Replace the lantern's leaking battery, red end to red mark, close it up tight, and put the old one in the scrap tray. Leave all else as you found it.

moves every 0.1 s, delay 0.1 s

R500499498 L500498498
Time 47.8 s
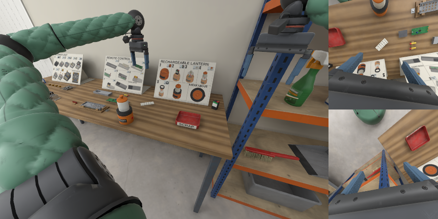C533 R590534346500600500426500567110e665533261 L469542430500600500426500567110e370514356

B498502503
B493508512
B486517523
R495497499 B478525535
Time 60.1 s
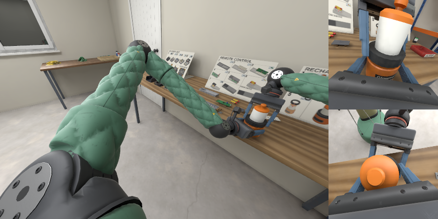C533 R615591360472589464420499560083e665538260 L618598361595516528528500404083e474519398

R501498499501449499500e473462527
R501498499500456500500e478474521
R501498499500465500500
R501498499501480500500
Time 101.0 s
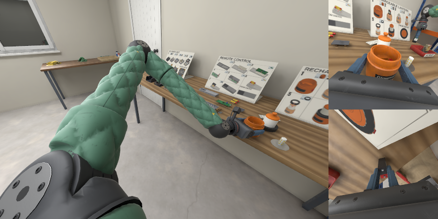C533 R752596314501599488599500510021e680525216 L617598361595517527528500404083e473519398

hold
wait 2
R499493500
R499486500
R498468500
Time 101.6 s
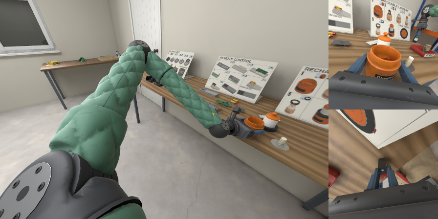C533 R752595314501599488599500511021e680524216 L617598361595517527528500404083e473519398

R497452500
R496441500
R491441502
R477455506500498500500e492483510
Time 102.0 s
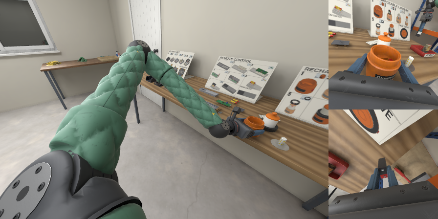C533 R752576315501599488599500511021e678518216 L617598361595517527528500404083e473519398

R462471512500496500500e493484505
R449486517499494500500e494488503
R441493520500493500500
R437497521500493500500
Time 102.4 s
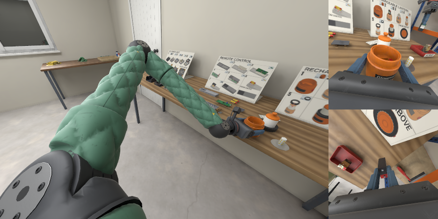C533 R732566321503599488598500519021e675508212 L617598361595517527528500404083e473519398

R437498521500493500500
R437499522500493501500e495494513
R436499522500493501500e494493515
R436498521500493501500e493493518
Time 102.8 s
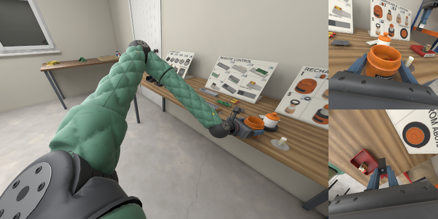C533 R710566329504599488596500527021e674505212 L618598361595517527528500404083e473519398

R437498521500492500500
R437498521500492500500
R438499521500493500500
R438498521500493501500e490495527
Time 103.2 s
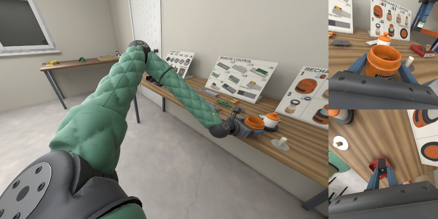C533 R685566337505599489593499538021e671500216 L618598361595517527528500404083e474519398

R437499521500493501500e488493530
R437498521500493500500
R437498521500493500500
R437498521500493500500e486497535
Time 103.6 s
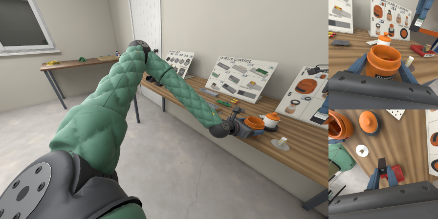C533 R659566346506599489588499547021e667496224 L618598361595517527528500404083e474519398

R438499521500493501500e484497536
R438498521501493501500e483497536
R438499520501492501500e482499537
R444503518500493500500e483501536
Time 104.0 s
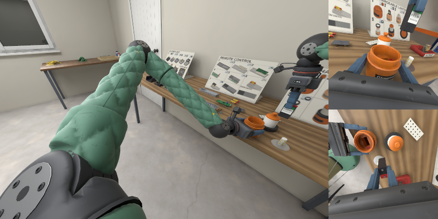C533 R634566355507599490583500555021e660493236 L618598361595517527527500404083e474519398

R451508516500494500500e485505535
R467514510e491509527
R483517504e497512518
R495514500
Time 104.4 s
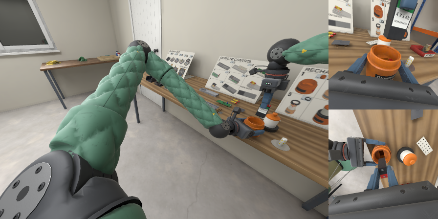C533 R617571361508599490579500561021e654492248 L618598361595517527528500404083e474519398

R499508499500499500500
hold
hold
hold
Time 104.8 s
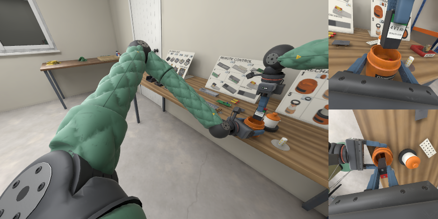C533 R616574361508599490579500562021e654494249 L618598361595517527528500404083e474519398

hold
hold
R501499498
R502499497
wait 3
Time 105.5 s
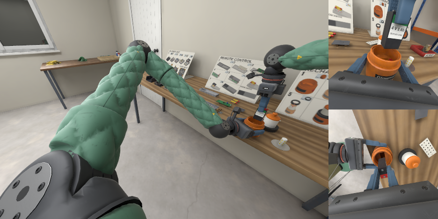C533 R616575360508599490579500562021e655494249 L618598361595517527528500404083e474519398

R499501499
R499506499501500500500
R499513500501500501500
R499517500501500501500
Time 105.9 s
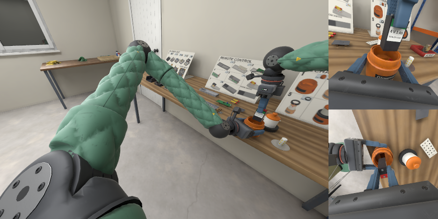C533 R616577361508599491579500562021e655494249 L618598361595517527528500404083e474519398

R499517500
R500511499501500500500
R500507499
R500504498
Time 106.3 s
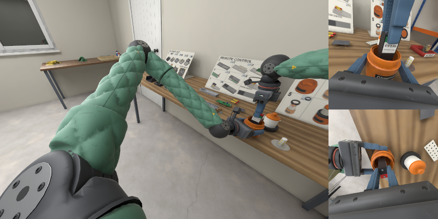C533 R616583361507599492579500562021e656498250 L618598361595517527528500404083e474519398

hold
hold
hold
R500499499
R499501499
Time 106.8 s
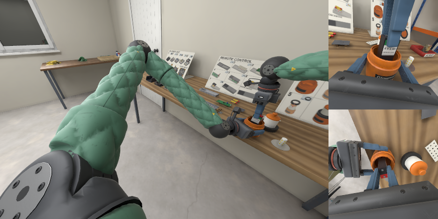C533 R616584361507599492579500562021e656499250 L618598361595517527528500404083e474519398

R499503499
R499505499e499506507
R500507499e500507507
R500510499e501510507
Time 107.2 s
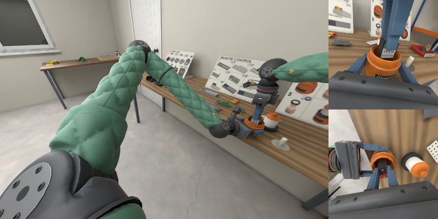C533 R616586361507599492579500562021e656499251 L618598361595517527528500404083e474519398

R500513499e502512508
R500515499e502513508
R500513499e502512508
R499511498e502512507
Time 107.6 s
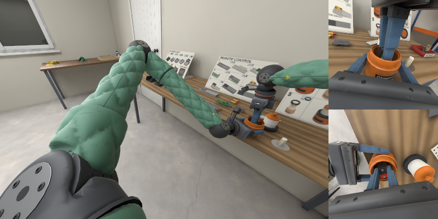C533 R616592361507599492579500562021e657501252 L618598361595517527528500404083e474519398

R499506499e501509506
R500502499
hold
hold
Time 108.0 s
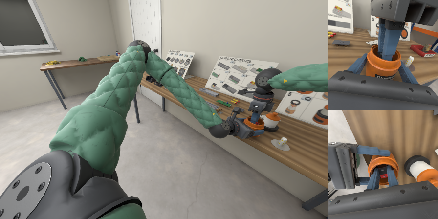C533 R616595361507599491579500562021e657503253 L618598361595517527528500404083e474519398

R500499499501500500515
R500499499501500500507
hold
hold
R500496498
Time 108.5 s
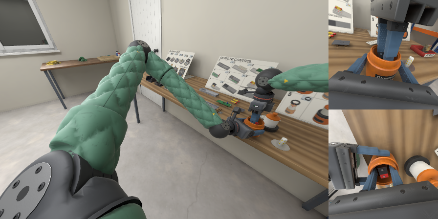C533 R616595361507599492579500562028e657503253 L618598361595517527528500404083e474519398

R500490498
R500478498
R500465498
R505461494500500501514
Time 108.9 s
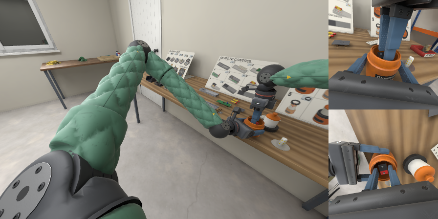C533 R616588361507599492579500562028e657500251 L618598361595517527528500404083e474519398

R513467486501500501500e506493482
R524483474503500502500e516499470
R535492463504500503500e525506455
R540503457504500504500e530515451
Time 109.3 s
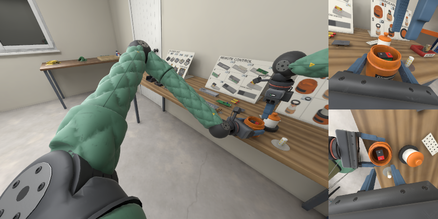C533 R622579354505600495579499562042e660497242 L618598361595517527528500404083e474519398

R538515459504500504500e528521454
R527521470503500502500
R516523482502500501500
R506517492
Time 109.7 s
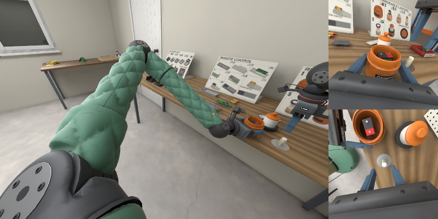C532 R636585340500600500579500562042e670502223 L618598362595517527528500404083e473519398

R501511497
R500505499
hold
hold
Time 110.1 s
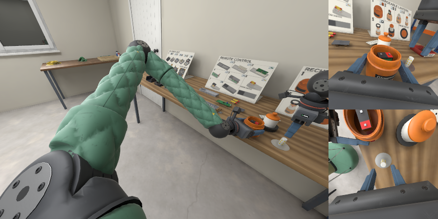C533 R637590339500600500579500562042e672505221 L618598362595517527528500404083e474519398

hold
hold
hold
R499498500
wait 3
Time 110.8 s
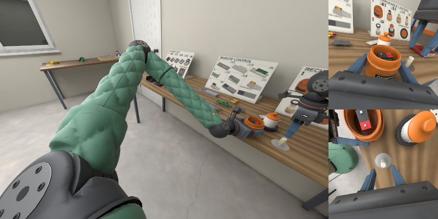C533 R637590339500600500579500562042e672505221 L618598361595517527528500404083e474519398

R499506500
R499513501
R499520501
R499522500e502513512
R499523499e502512511
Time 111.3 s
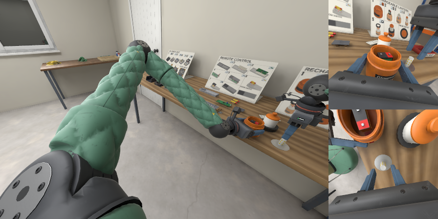C533 R637595340500600500579500562042e673507223 L618598362595517527528500404083e474519398

R500521499
R500515499
R500507499
R499501499
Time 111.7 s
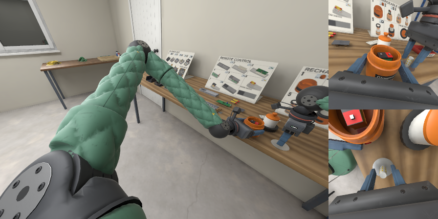C533 R637604340500600500579500562042e674511225 L618598361595517527528500404083e474519398

hold
hold
hold
R500499499500500500460
R500499499500500500460
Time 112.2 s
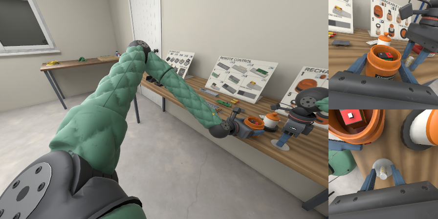C533 R637605340500600500579500562034e674511225 L618598361595517527528500404083e474519398

R500499499500500500466
hold
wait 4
R499493499
R499486499
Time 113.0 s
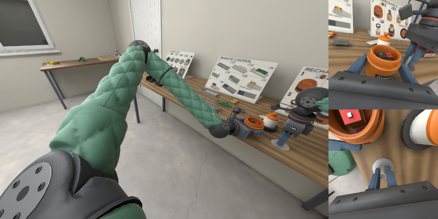C533 R637605340500600500579500562017e674511225 L618598361595517527528500404083e474519398

R500469499
R500455499e494484497
R498446501
R495449504
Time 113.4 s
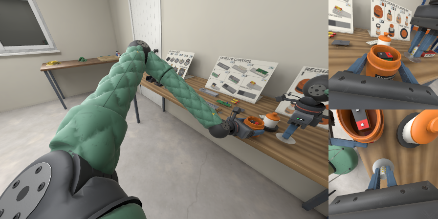C533 R637591340500600500579500562017e672507222 L618598361595517527528500404083e474519398

R486465513
R475481524e486493533
R464493535e482496547
R459498541e479500553
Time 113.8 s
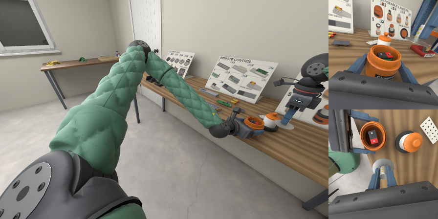C533 R627579350500600500579500562017e666499232 L618598362595517527528500404083e474519398

R464504535e482505547
R472507526e486508537
R485510513e494510523
R495512504e499511513
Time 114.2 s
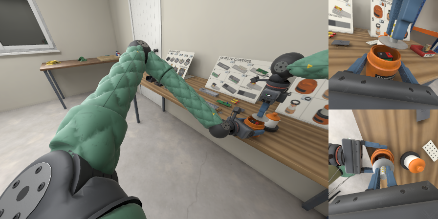C533 R616582361501600500579500562017e660499245 L618598361595517527528500404083e474519398

R500510499e501509507
R500505498
R499501499
hold
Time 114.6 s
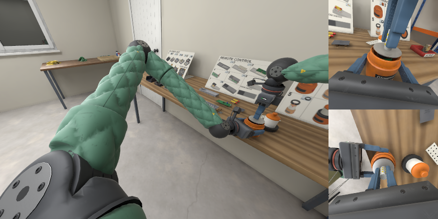C533 R615585361500600500579500562017e660500246 L618598361595517527528500404083e474519398

hold
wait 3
R501499498
hold
R501498498
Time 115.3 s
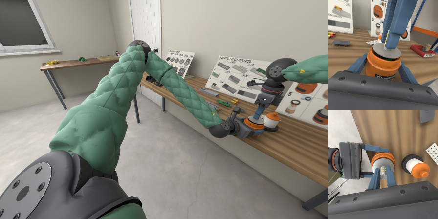C533 R616585361500600500579500562017e660501246 L618598361595517527528500404083e474519398

hold
hold
R499501499
R499503500
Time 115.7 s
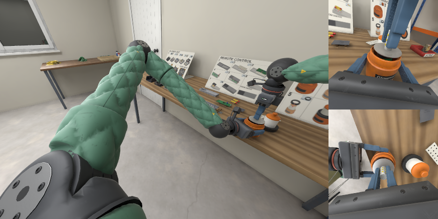C533 R616585361500600500579500562017e660501246 L618598361595517527528500404083e474519398

R499504500
R500503499
hold
hold
